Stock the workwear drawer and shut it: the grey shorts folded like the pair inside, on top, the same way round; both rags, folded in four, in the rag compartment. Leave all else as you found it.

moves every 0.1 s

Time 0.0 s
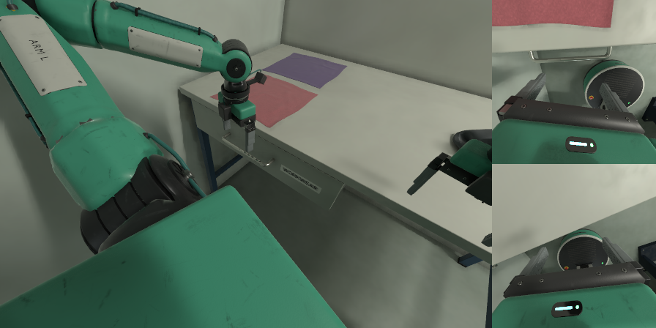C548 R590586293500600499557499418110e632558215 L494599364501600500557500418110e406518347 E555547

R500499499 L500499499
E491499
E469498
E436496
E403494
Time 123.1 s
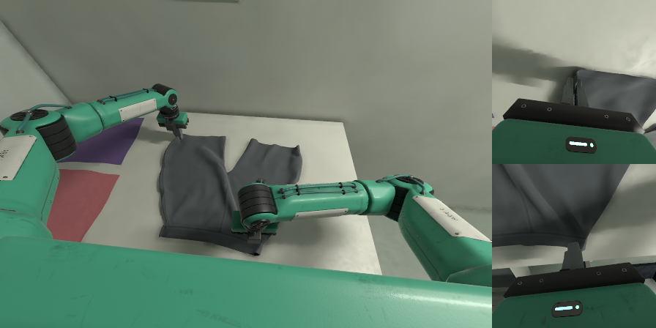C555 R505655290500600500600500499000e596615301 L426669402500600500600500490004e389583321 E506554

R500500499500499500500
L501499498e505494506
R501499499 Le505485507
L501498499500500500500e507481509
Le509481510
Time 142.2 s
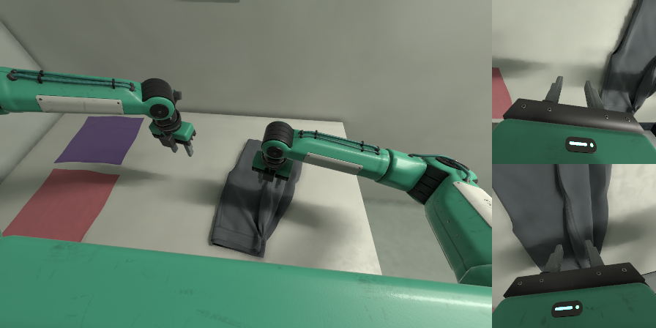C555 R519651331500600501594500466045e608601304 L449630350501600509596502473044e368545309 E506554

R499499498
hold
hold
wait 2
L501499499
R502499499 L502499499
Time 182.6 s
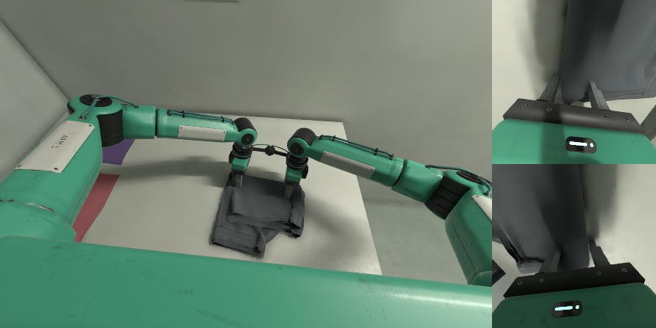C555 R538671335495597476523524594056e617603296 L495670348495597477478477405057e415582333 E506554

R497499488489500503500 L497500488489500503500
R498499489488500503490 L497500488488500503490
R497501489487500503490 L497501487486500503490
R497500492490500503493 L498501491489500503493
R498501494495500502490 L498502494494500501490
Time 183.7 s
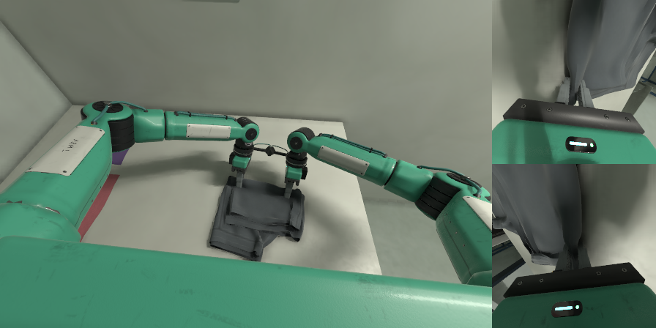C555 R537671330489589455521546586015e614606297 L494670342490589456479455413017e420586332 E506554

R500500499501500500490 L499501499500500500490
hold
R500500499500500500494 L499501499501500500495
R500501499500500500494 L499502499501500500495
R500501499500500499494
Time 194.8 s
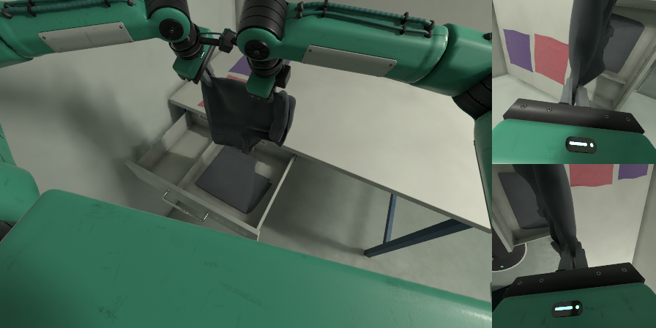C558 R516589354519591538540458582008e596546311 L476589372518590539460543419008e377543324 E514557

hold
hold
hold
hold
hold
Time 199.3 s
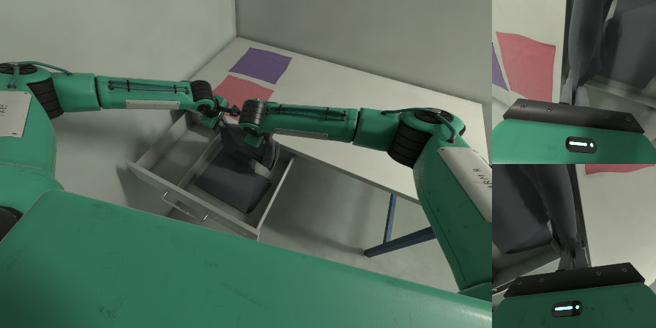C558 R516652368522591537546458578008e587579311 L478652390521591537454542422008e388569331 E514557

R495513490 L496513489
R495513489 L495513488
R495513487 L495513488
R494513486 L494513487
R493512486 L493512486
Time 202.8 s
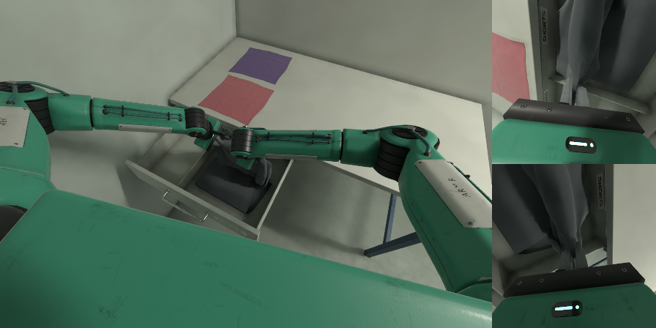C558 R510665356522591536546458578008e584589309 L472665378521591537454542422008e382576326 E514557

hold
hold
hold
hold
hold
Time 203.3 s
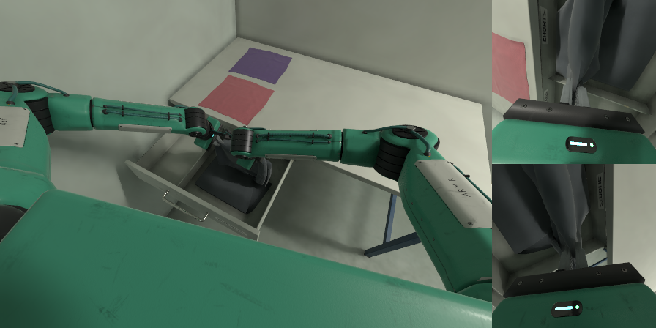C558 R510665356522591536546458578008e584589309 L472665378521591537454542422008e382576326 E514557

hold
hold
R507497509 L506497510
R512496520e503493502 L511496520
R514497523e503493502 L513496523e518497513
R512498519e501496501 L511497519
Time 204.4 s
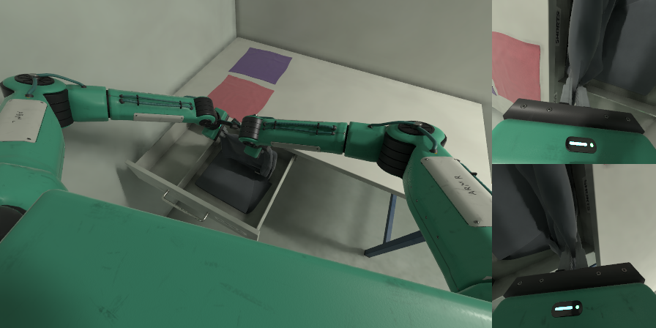C558 R516665367522591536546458578008e585587310 L477665390521591536454542422008e390575332 E514557

R500509497 L500509497
R500510497 L500509496
R499509496 L499509496500500499500
R498507495 L498507495
R497505493 L497505493
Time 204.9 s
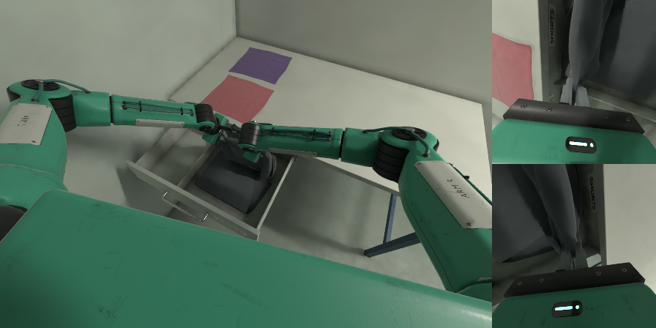C558 R515670366522591537546458578008e584590309 L476670388522591536454542422008e390578331 E514557

R496504490 L496504490
R495503488 L495503488
R494503486 L494503486
R493504485 L493503486
R493505485e495503500 L493504485
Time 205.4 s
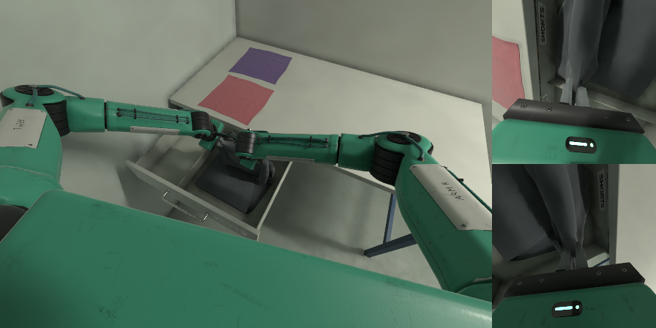C558 R512673360522591537545457578008e583593308 L473673382522591536454542422008e386580328 E514557

R493505485 L493505485
R492506485499500501500 L492507484
R492509483 L492508484499500501500
R492511483499500501500 L492510483
R492512482499500501500 L491512482498500501500
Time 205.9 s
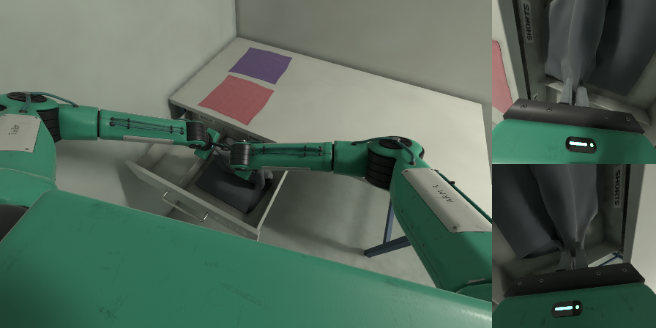C558 R507678352520591535546459579008e580596307 L469678374521591535454541422008e382582325 E514557

R491513482498500501500 L491513481
R491514482 L492514481499500501500e498504497
R491514482499500501500 L492514482498500501500
R492514483499500501500 L492513484
R493513485498500501500 L492513484498500501500
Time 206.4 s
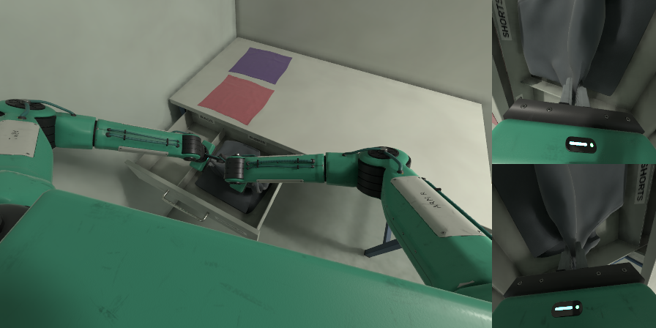C558 R502686343519592533547462580008e577603305 L464686365520592533453538420008e379584322 E514557

R493513485497500502500e494507497 L492513485498500502500
R494513486 L493513486498500502500
R494514487498500502500 L494513486497500502500
R494514487497500502500 L494513487
R494513488497500502500 L494513488498500501500
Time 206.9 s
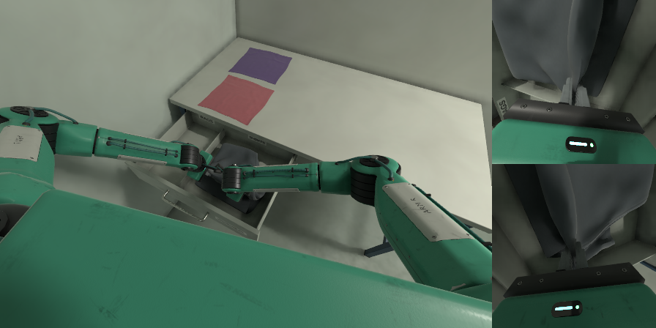C558 R499694336516595528548467581008e575607303 L460694358517594529452533419008e379587320 E514557

R494513488498500501500 L494513488497500502500
R495512489498500501500 L496512489497500502500
R498507493 L498507493
R500502497
hold
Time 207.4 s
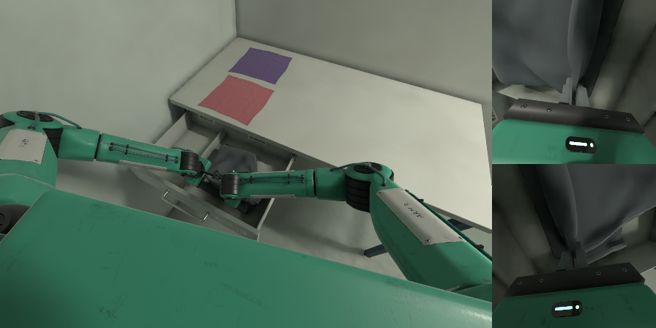C558 R497699332515596526549470582008e573611301 L458699355515596525451529418008e380589320 E514557

hold
R503486503 L502485502
R505472507 L504472507
R507466510e510481510 L506466510
R507467511e510480510 L508468511
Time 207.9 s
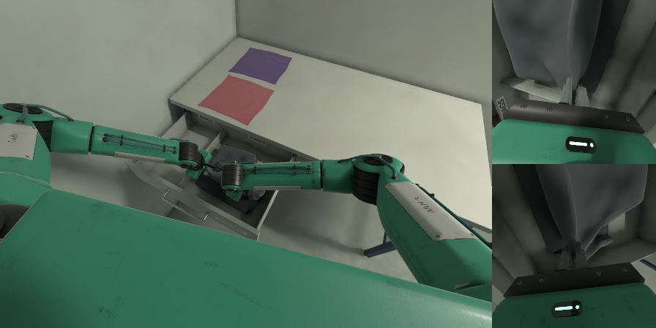C558 R499688335515596526548470582008e576606303 L460688358515596525452530418008e378585320 E514557

R508468514e510481509 L509468514
R510469516e510481508 L510468516
R511468518 L511468518
R512468520 L512468520
R513469520 L513469521
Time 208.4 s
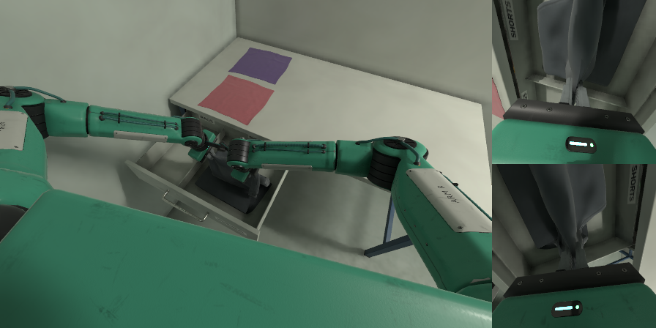C558 R504671345515596525549471582008e582596307 L465671368515596525451529418008e379577324 E514557

R513470521 L513470522e511486512
R513472522 L513472522e512487512
R514473522 L513473522e512489511
R514474522 L513475522e513490511
R513476522 L512476522
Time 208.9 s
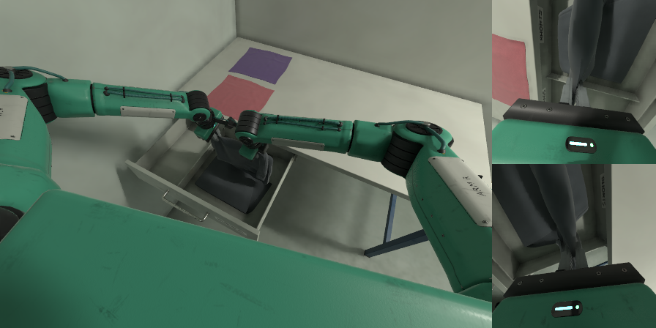C558 R511657358515596525549471582008e587586310 L472657380515596525451529418008e385570329 E514557

R513478521 L513477521
R513478521 L513478521
R513479521 L513479522
R513480521e502486503 L513480522
R513481521e501486503 L513481521
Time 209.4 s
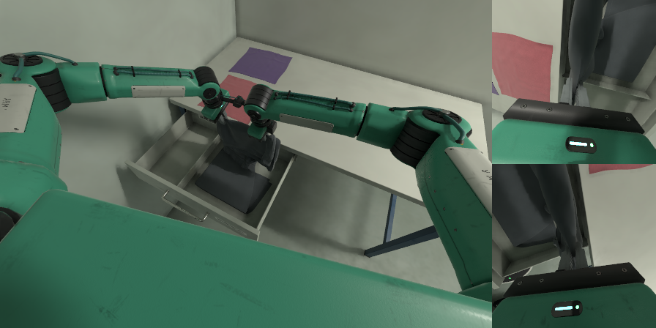C558 R517647370515596525549471582008e589579311 L479647393515596525451529418008e392566334 E514557

R512483520 L512483520
R508489512 L508489512
hold
hold
hold
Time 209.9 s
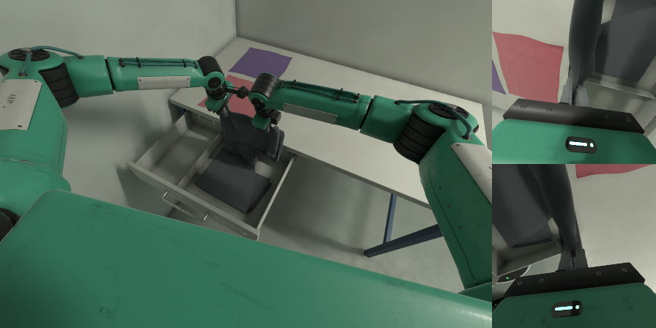C558 R520643375515596525549471582008e590576311 L481643397515596525452529418008e396565337 E514557

hold
hold
L501499499
L501499499
hold
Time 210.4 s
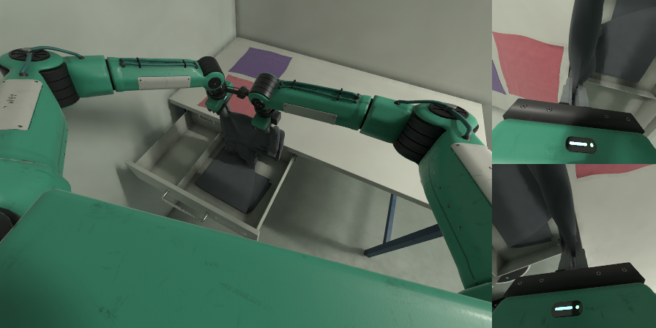C558 R520643375515596525549471582008e590576311 L481643397515596525452529418008e396565337 E514557

hold
hold
hold
hold
hold
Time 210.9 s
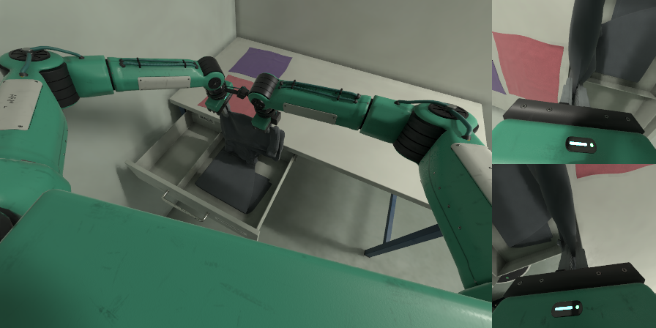C558 R520643375515596525549471582008e590576311 L481643397515596525452529418008e396565337 E514557

hold
hold
hold
hold
hold
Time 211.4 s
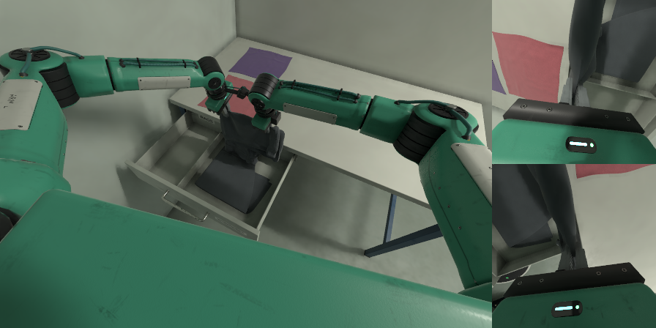C558 R520643375515596525549471582008e590576311 L481643397515596525452529418008e396565337 E514557

hold
hold
hold
hold
hold
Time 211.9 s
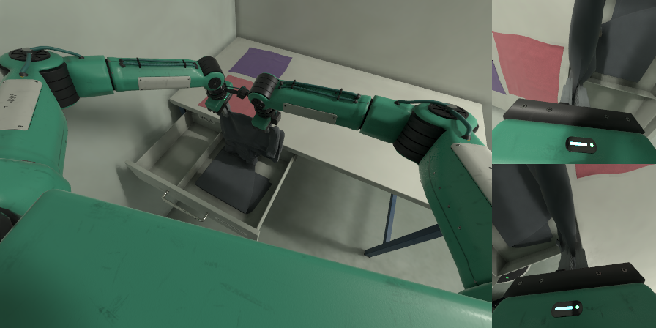C558 R520643375515596525549471582008e590576311 L481643397515596525452529418008e396565337 E514557

hold
hold
hold
hold
hold
R501498499 L501497499
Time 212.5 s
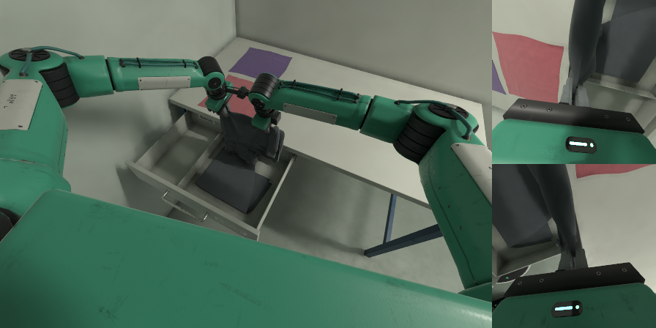C558 R520643375515596525549471582008e590576311 L481643397515596525452529418008e396565337 E514557

R501493500 L502493500
R502488501 L502488501
R503488503500499501500 L503487503500499501500
R504491505 L504489504
R506494507 L506493507
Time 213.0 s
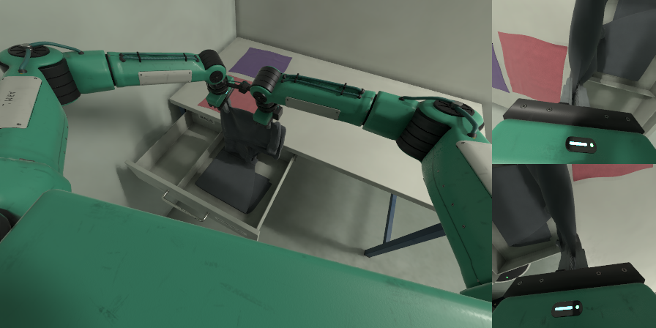C558 R521639377514596525548471583008e590574312 L483639399514596525452529417008e397563338 E514557

R507496509 L506496510
R508497512 L508498512
R508498513 L509498513
R506498509 L506498508501500500500
hold
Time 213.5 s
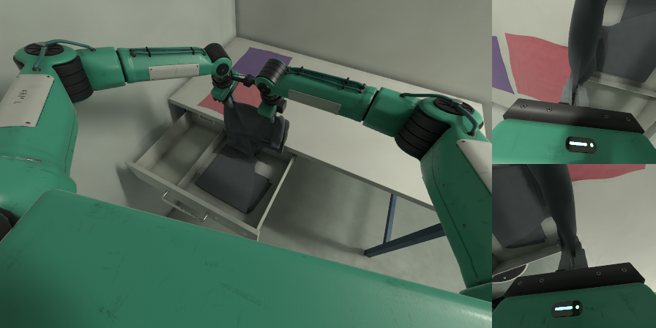C558 R524639383514596525548471583008e589574312 L486638405514596525452529417008e403564340 E514557

hold
hold
hold
hold
L501498499
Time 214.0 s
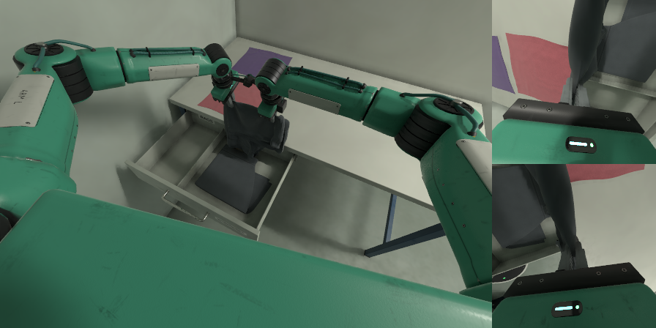C558 R524638383514596525548471583008e590574312 L486638405514596526452529417008e403564340 E514557

hold
hold
hold
hold
hold
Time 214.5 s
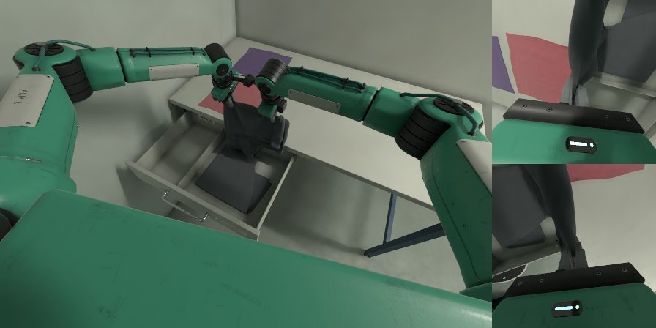C558 R524638383514596525548471583008e590574312 L486638405514596526452529417008e403564340 E514557

hold
hold
hold
hold
hold
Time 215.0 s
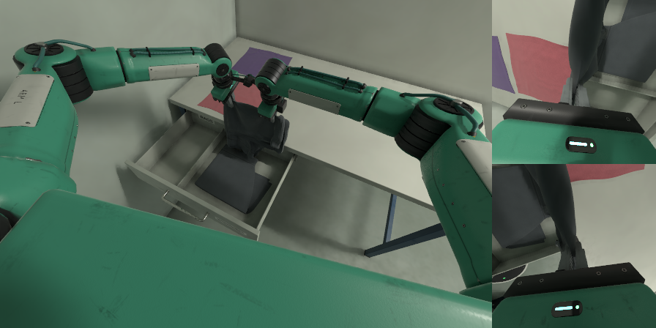C558 R524638383514596525548471583008e590574312 L486638405514596526452529417008e403564340 E514557

hold
hold
hold
hold
hold
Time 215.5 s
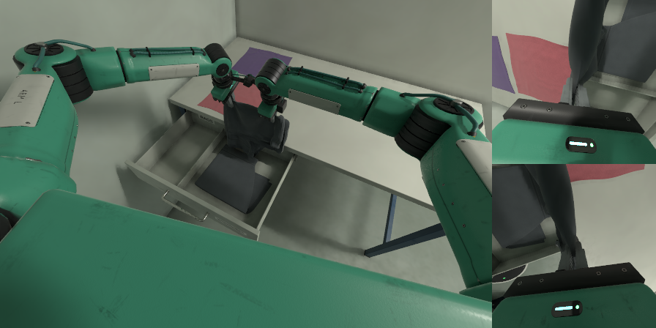C558 R524638383514596525548471583008e590574312 L486638405514596526452529417008e403564340 E514557

hold
hold
hold
hold
hold
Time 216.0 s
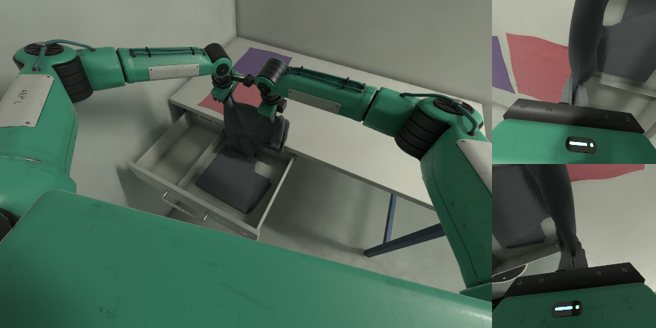C558 R524638383514596525548471583008e590574312 L486638405514596526452529417008e403564340 E514557

hold
hold
hold
hold
R500505497 L500505498e503500501
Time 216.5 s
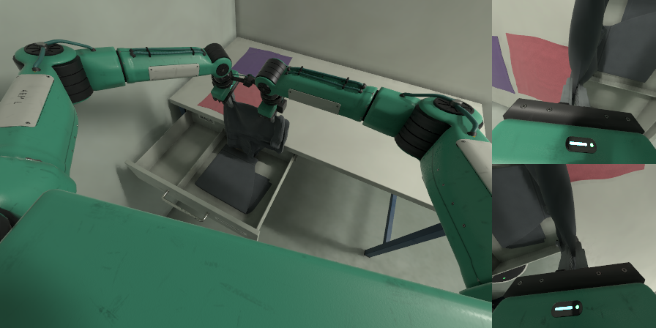C558 R524639383514596525548471583008e590574312 L486639405515596526452529417008e403564340 E514557

R499512495500500499500 L499512496
R498513493 L498513494
R498510492 L497511493500501500500
R497508491 L496507491
R496507489e498502500 L495506489500500500500
